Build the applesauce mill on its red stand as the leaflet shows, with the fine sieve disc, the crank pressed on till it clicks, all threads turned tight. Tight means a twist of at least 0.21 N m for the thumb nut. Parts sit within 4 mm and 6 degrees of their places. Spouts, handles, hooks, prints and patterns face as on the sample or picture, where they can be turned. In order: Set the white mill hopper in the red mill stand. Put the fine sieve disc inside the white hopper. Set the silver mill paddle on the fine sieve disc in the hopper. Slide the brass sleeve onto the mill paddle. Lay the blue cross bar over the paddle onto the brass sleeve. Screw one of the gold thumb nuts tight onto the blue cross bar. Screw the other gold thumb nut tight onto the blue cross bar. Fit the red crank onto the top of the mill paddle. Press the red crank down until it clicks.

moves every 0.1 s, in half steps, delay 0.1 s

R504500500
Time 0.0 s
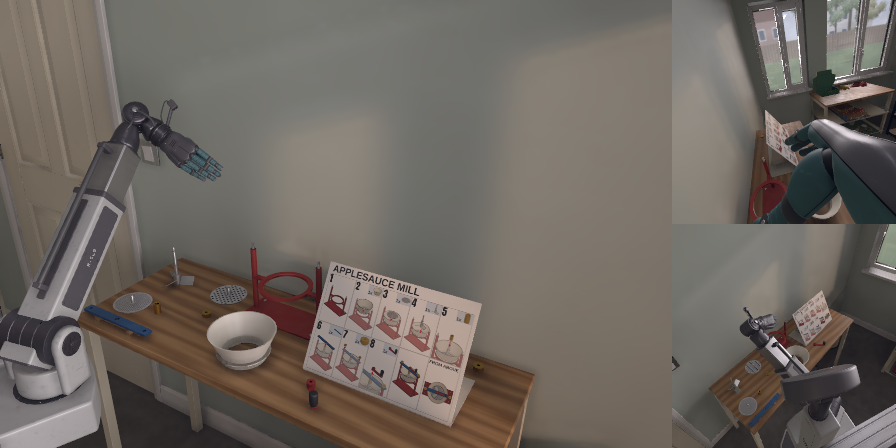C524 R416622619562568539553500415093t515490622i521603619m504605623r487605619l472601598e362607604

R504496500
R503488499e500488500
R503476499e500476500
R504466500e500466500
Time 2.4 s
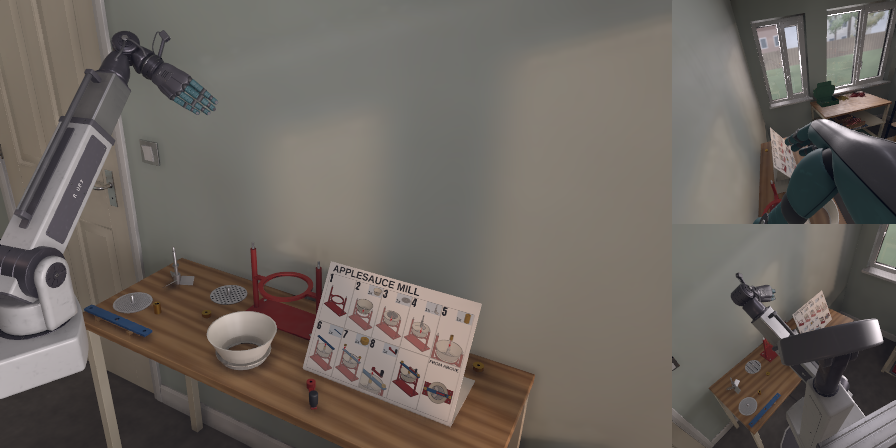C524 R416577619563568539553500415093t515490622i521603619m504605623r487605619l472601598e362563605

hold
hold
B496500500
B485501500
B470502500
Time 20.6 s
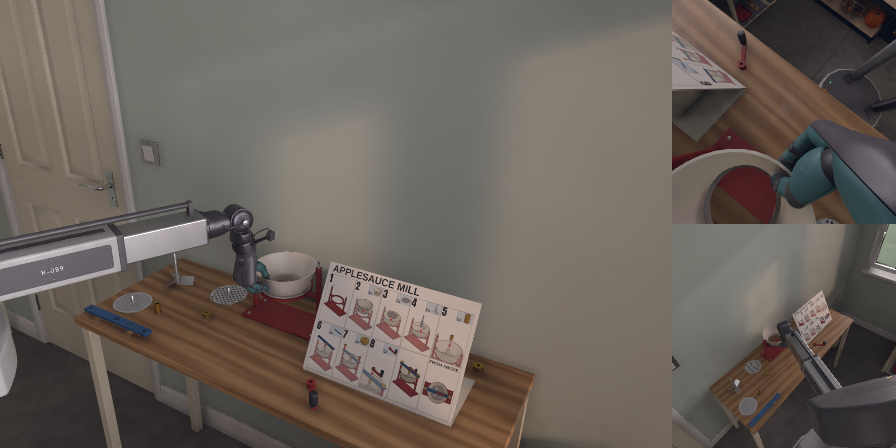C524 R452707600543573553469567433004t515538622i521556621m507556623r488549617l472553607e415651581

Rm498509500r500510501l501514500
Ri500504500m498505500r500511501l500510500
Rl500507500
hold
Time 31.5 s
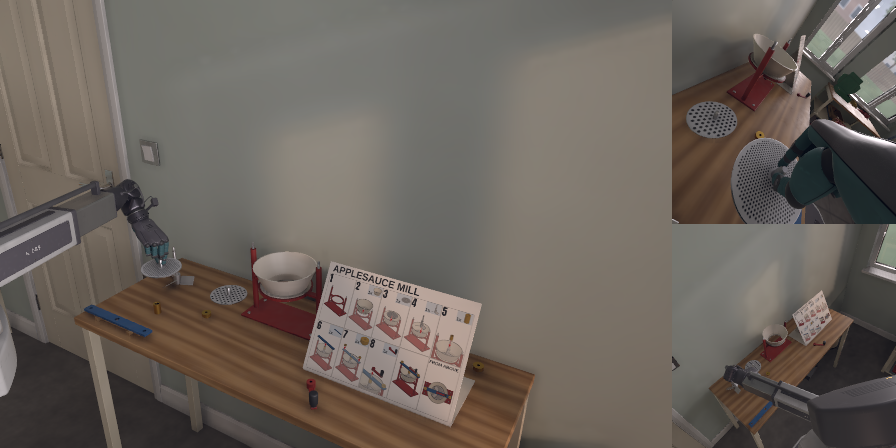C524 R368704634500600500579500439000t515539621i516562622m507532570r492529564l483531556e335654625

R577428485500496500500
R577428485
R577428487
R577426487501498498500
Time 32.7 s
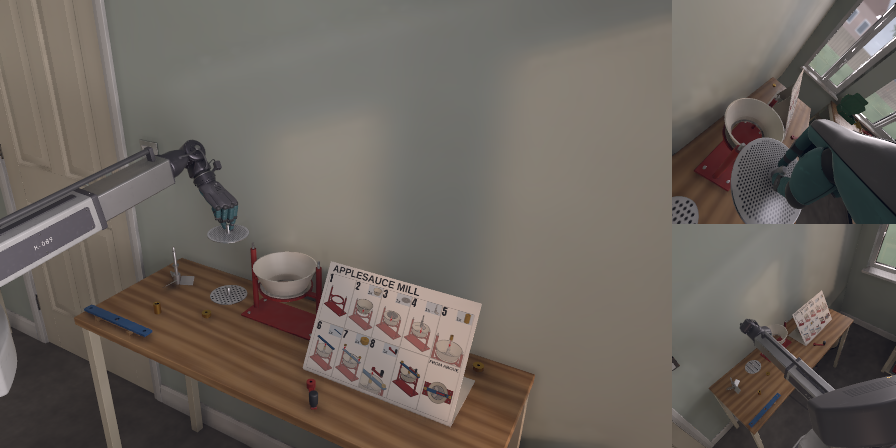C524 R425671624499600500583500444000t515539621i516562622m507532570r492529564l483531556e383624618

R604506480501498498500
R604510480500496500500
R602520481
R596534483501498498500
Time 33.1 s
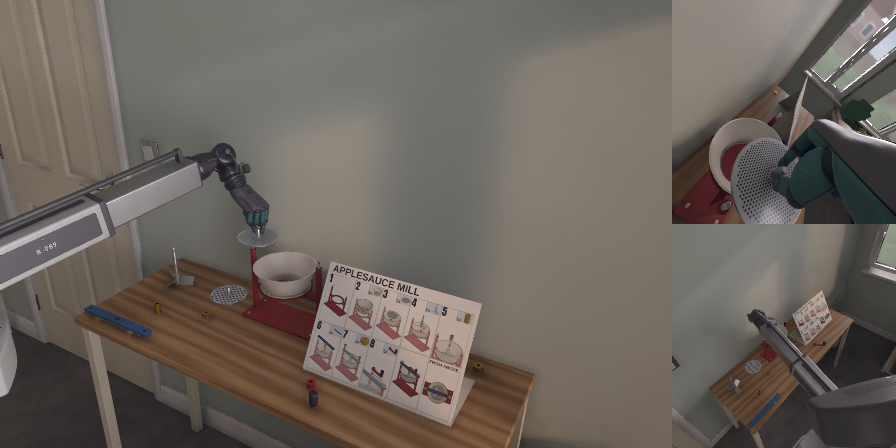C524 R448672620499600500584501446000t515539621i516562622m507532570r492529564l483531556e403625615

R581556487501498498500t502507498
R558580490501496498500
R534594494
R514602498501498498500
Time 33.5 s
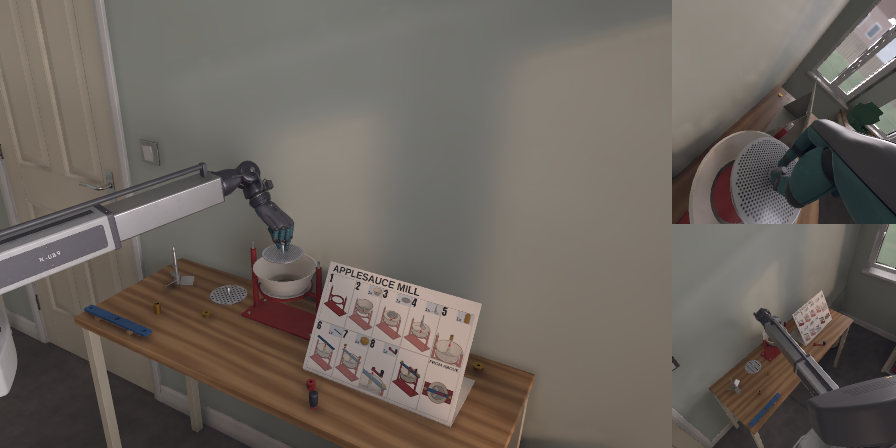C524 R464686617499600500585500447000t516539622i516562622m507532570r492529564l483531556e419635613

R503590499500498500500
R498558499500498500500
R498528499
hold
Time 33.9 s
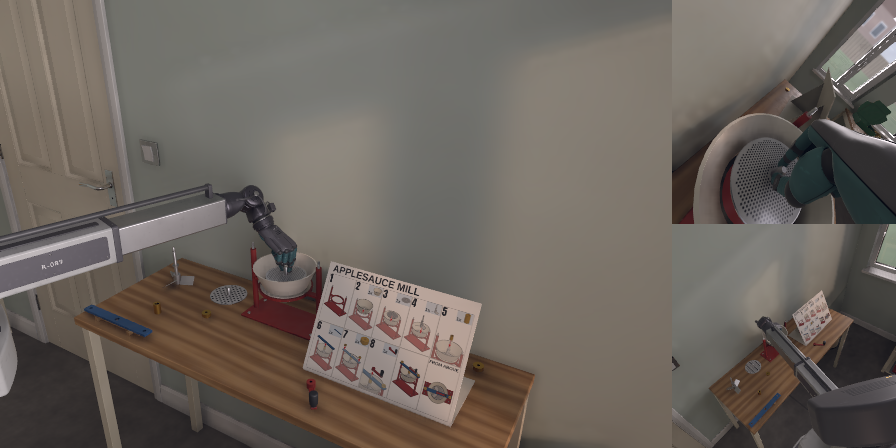C524 R464702617500600500586500448000t516539622i516562622m507532570r492529564l483531556e420651612

hold
hold
hold
hold
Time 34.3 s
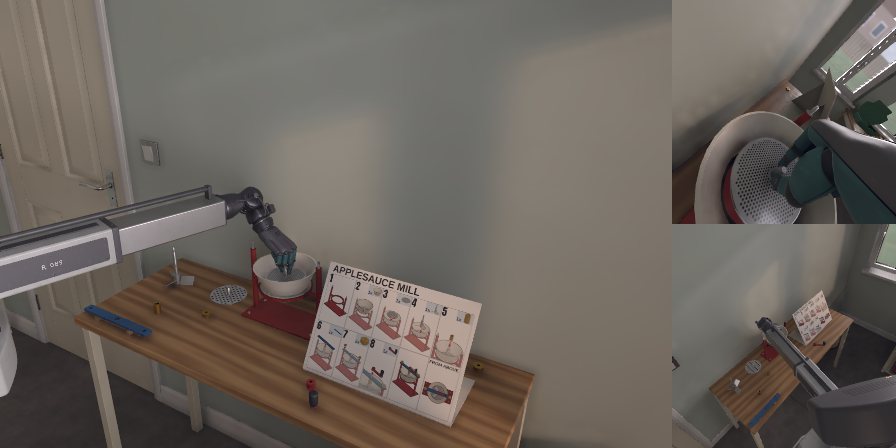C524 R464703617500600500586500448000t516539622i516562622m507532570r492529564l483531556e420652612

hold
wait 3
R501508498
R500520500
R500524500
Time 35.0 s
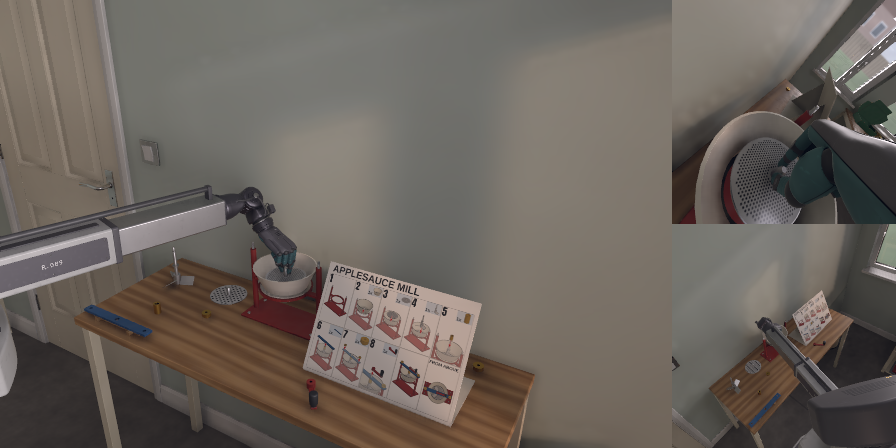C524 R464703617500600500586500448000t516539622i516562622m507532570r492529564l483531556e420652612

R500524500
R501522498
R501522498
R501522498
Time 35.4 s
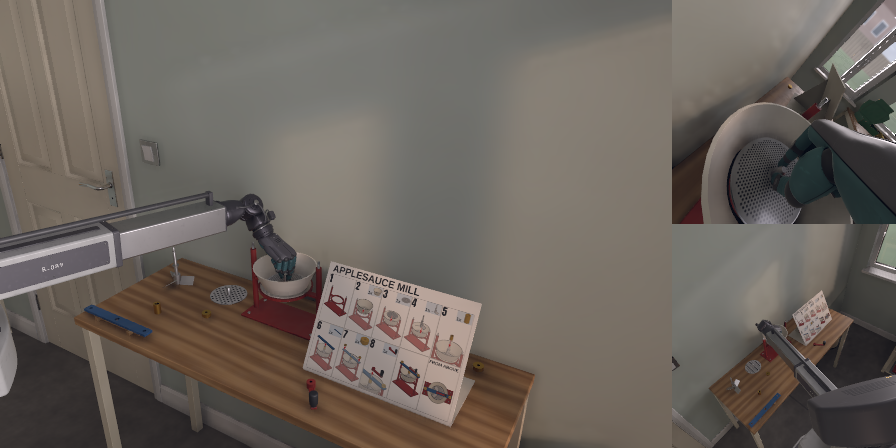C524 R464709617500600500586500448000t516539622i516562622m507532570r492529564l483531556e419657612

R501520498
R501518498
R503514499t500507497
hold
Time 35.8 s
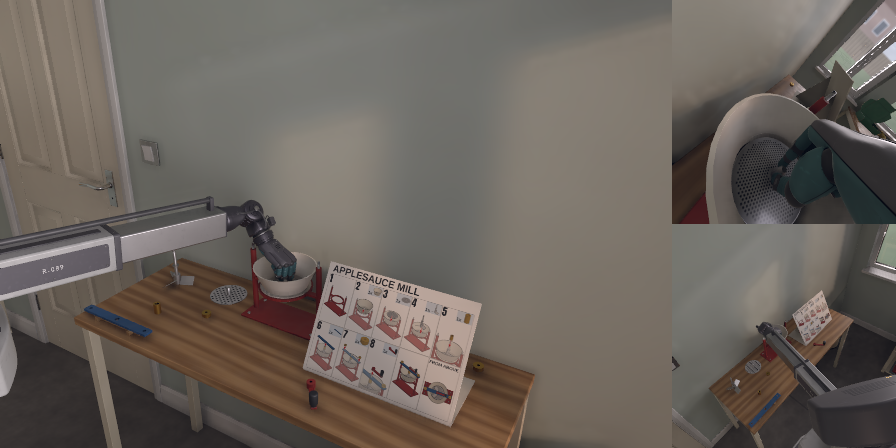C524 R464714617500600500586500448000t516539622i516562622m507532570r492529564l483531556e419661612

hold
hold
Rt500506498i501494499
R500498500t500502500i500498500
Rt500499500i500501500r500500499
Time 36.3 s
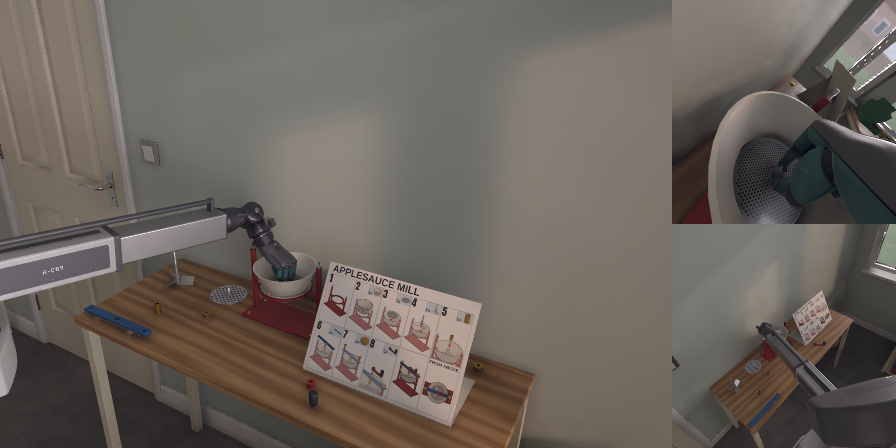C524 R464714617500600500586500448000t515539621i516562622m507532570r492529564l483531556e420662612

R501496498r500500499
R501494498t500499500i500501500r499500500
R501490498t500499500i500501500r499500500
R501470498t500497500i500503500r500501500
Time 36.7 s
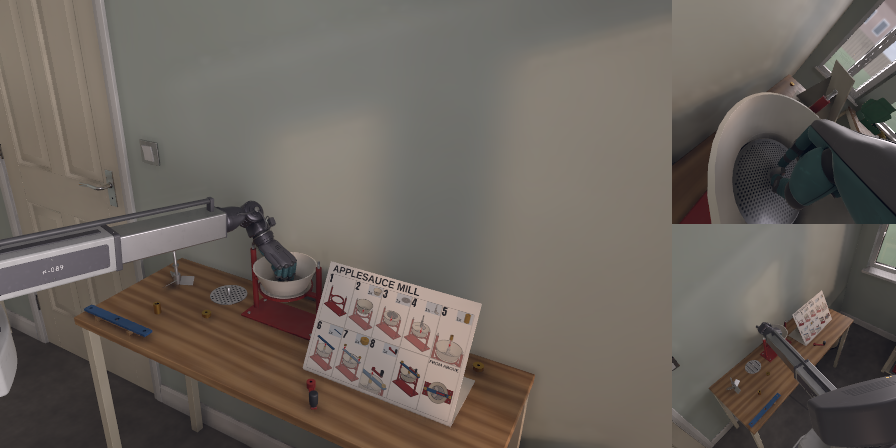C524 R464713617500600500586500448000t515537622i516563622m507532570r492529564l483531556e419661612

R498446499t500491500i500508501m500500504r500500503l500500503
R484426501t500487500i499510501m500501507r500501505l500500508
R466416506i499508500m500500509r499500506l500500506
R450412508m500503510l500501509
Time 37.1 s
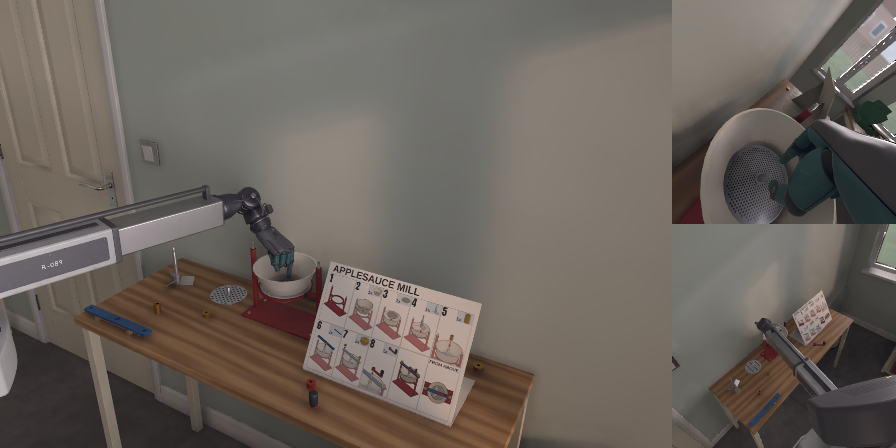C524 R461701617500600500586500448009t515528622i515572623m507533575r492529569l483530561e418652612

R440412510t500497500i500501500m500502506r499501503
R430420513m499503506r500501503
R418432519i500498500m499501503r500501503l500502505
R409452526m499501503r500501503l500501502
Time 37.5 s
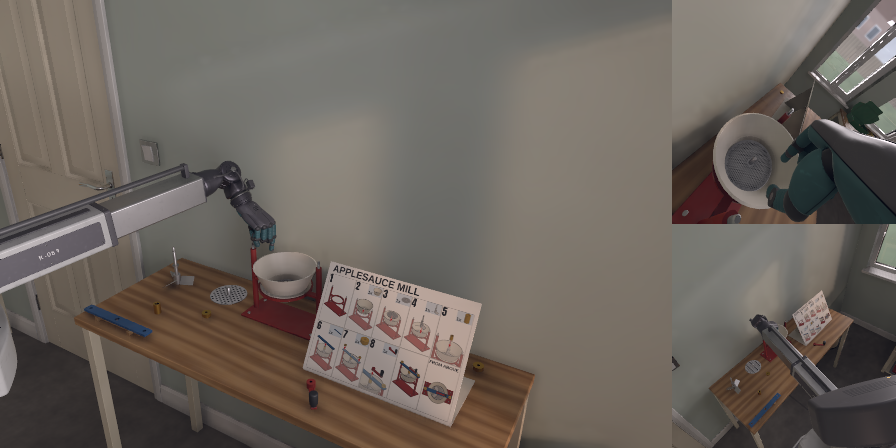C524 R447682620500600500586500448016t515523622i515574623m506535583r492531575l482531567e406636614

R402470529m500501503r500501503l500501502
R398486534l500501502
R397498536502500501500
R399510537511498496500
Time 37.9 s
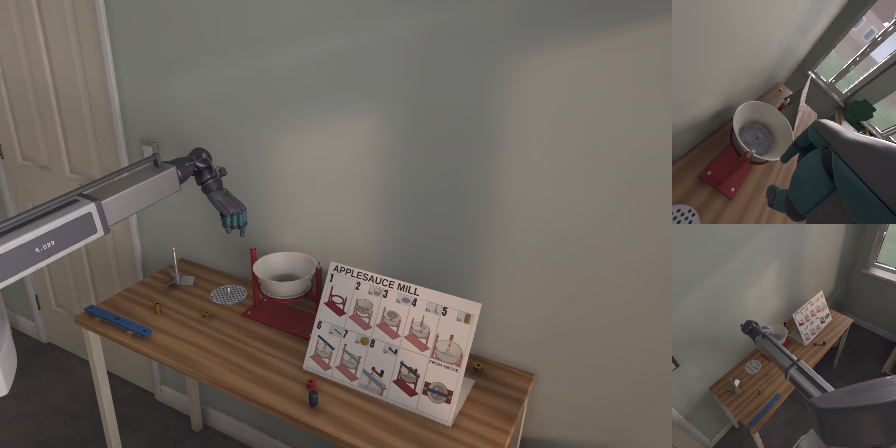C524 R425676628501600500586500449016t515523622i515572623m506536587r492532578l482532570e387629618

R401520537518496491500
R404534539523496489500
R410544542525496490500
R417552545526494488500
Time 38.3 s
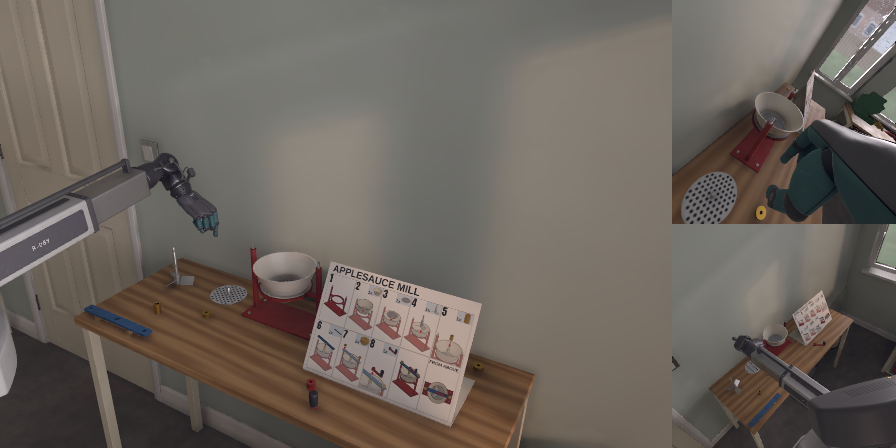C524 R403682637508599514587500451016t515523622i515572623m506536587r492532578l482533570e364634619

R423556550526494488500
R427554556526494488500
R426550563526494488500
R427546567525494490500
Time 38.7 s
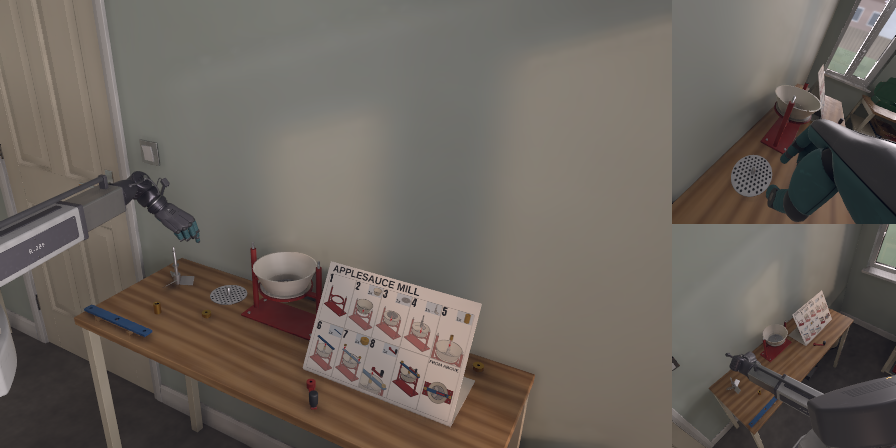C524 R386694650517593533589500454016t515523622i515572623m506536587r492532578l482533570e345646619

R428542568527494490500
R428542568527494489500
R433538563525494490500
R452528546519496493500
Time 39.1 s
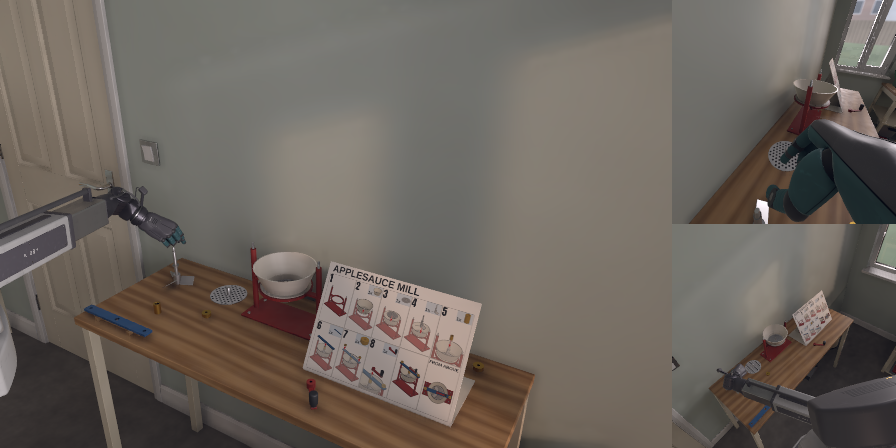C524 R370703666524583550591500458016t515523622i515572623m506536587r492532578l482533570e328659624

R475516526511498496500
R491506509
hold
R503498499
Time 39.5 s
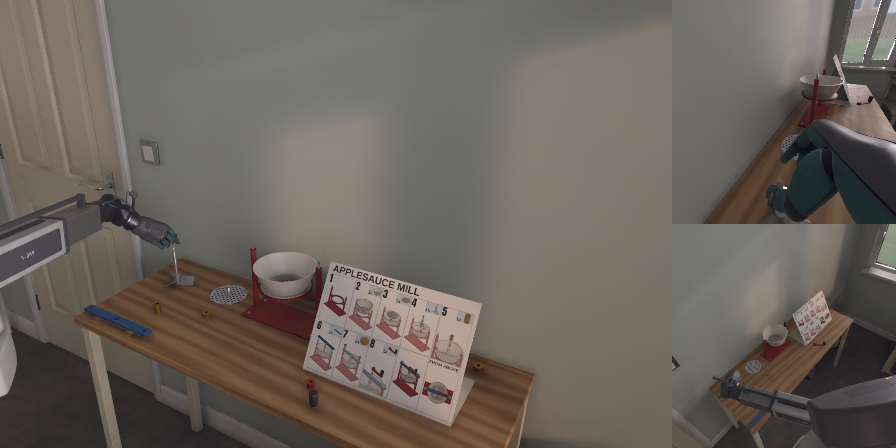C524 R365706671525579556591500459016t515523622i515572623m506536587r492532578l482533570e321665627

hold
R503500499
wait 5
R504500500
hold
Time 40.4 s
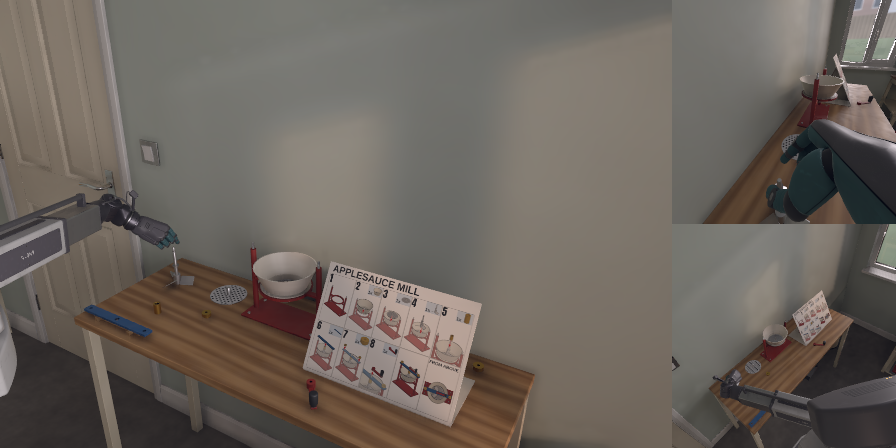C524 R365706671525579556591500459016t515523622i515572623m506536587r492532578l482533570e321665627

hold
hold
R503522499
R504546500
R504554502
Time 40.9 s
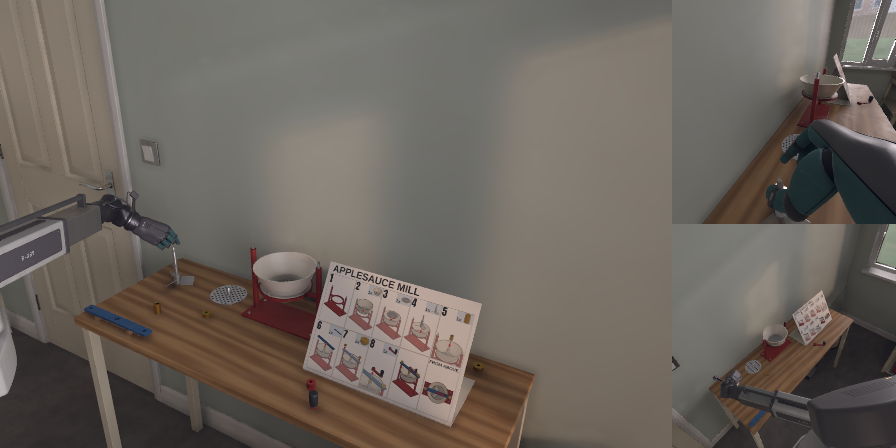C524 R365708671525579556591500459016t515523622i515572623m506536587r492532578l482533570e321667627

R502552501
R502548501
R502544501
R502532501
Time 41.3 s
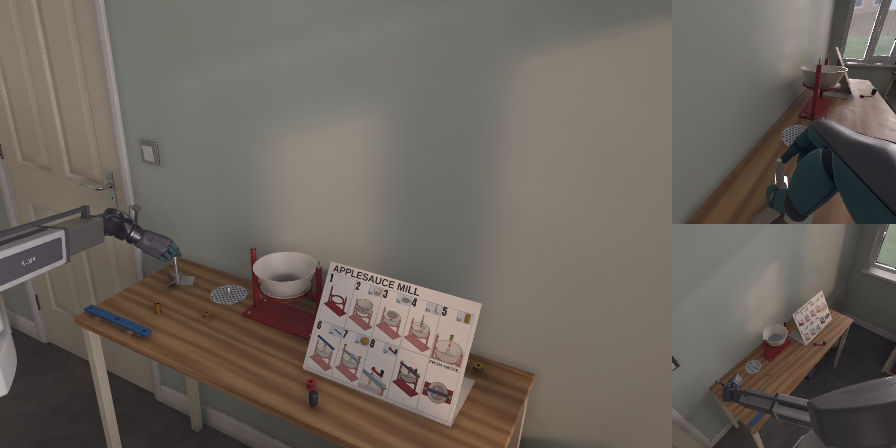C524 R365719671525579556591500459016t515523622i515572623m506536587r492532578l482533570e321676628

R503522499
R503510499
hold
R503500499
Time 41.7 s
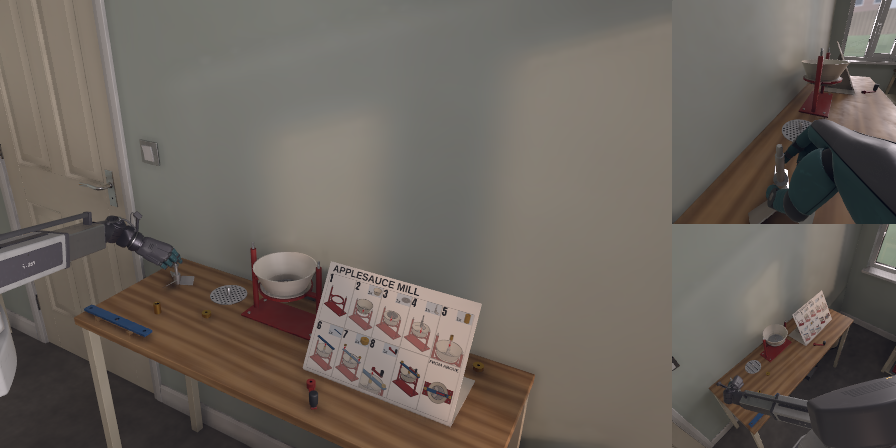C524 R365724672525579556591500459016t515523622i515572623m506536587r492532578l482533570e321681628

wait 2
Rt500503500i500499500
Rt500507500i500495500
Rt500510500i500492500
Rt500511500i501490499
Rt500506500
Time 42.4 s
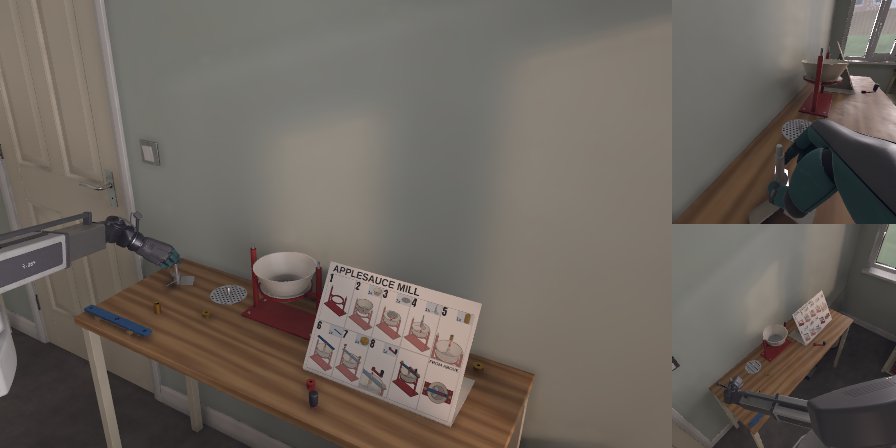C524 R365724672525579556591500459008t515529622i515568623m506536587r492532578l482533570e321681628

Rt500503499m500500499r500499498l501499500
Rt501505497i501494499m500498496r500499496l501499497
Rt501507497i501493499l502499496
Rm500498496r500499496
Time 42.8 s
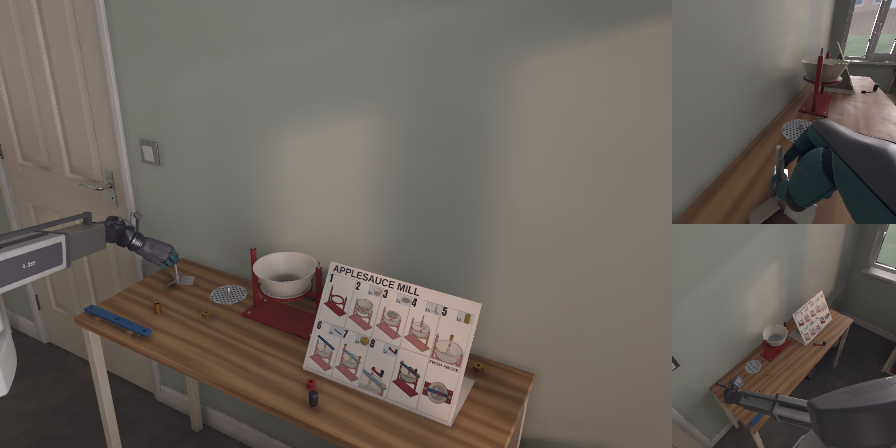C524 R365724672525579556591500459000t516536621i516561622m506536586r492531577l482532569e321681628

Rt500509498i501491498m500498496r500499496l502499496
Rt500510498i501491498m500498496r500499496l501499496
Rt501510497m500499496r500499496l501499496
Rt501510497m501499496r500499496l501499496
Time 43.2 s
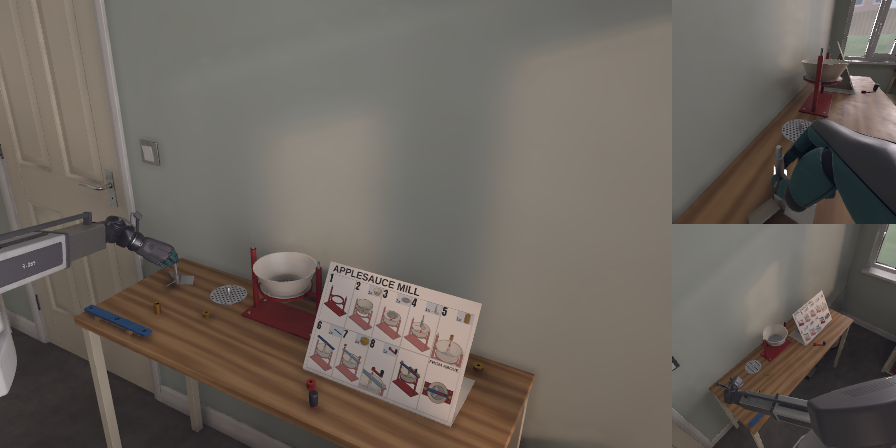C524 R365724672525579556591500459000t515537621i516559622m506533580r492530573l483531564e321681628

Rm501499496r500499496l501500496
Rm500499496r500499496
R503486499m500499496r500499496
R503460499m500500496r500500496l500501498
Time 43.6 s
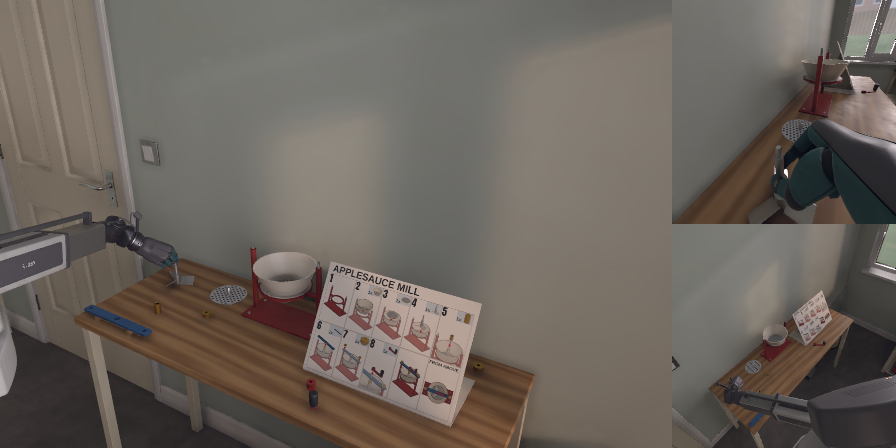C524 R365724671525579556591500459000t515537622i516559622m507532575r492529568l484530559e321681628

R518438491
R541428477
R559426468m500501498r499500497
R569426462
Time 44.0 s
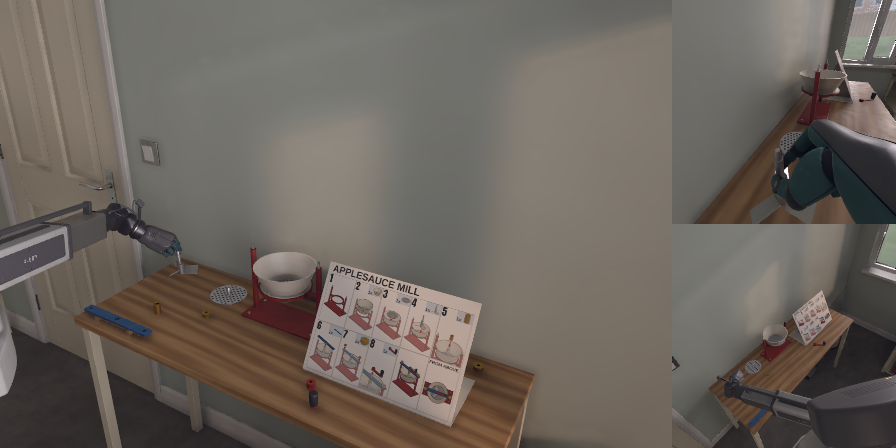C524 R371711668525579556591500459000t515537622i516559622m507532572r492529565l483531557e325671626

R571428461
R573428461
R573428461500502500500
R571428461500506500500
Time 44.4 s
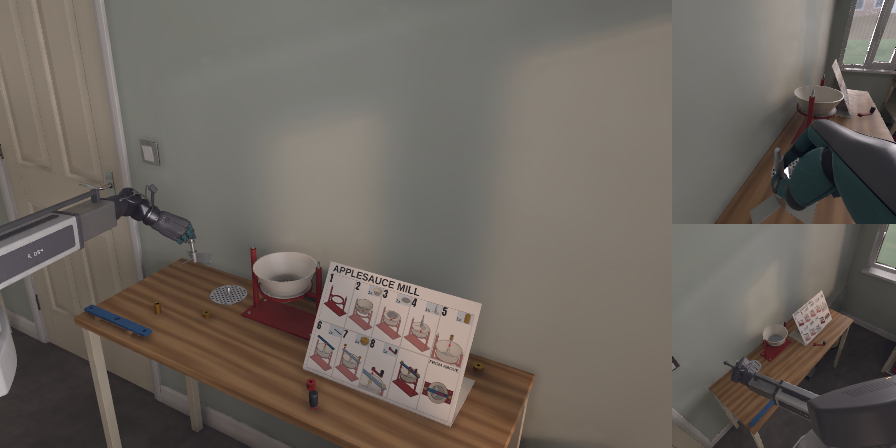C524 R386695660525579556591500459000t515537622i516559622m507533570r492529565l483531556e337657618

R569426462500512500500t502511496m500500499
R566424462501516498500
R563422465501516498500
R559418468500518500500
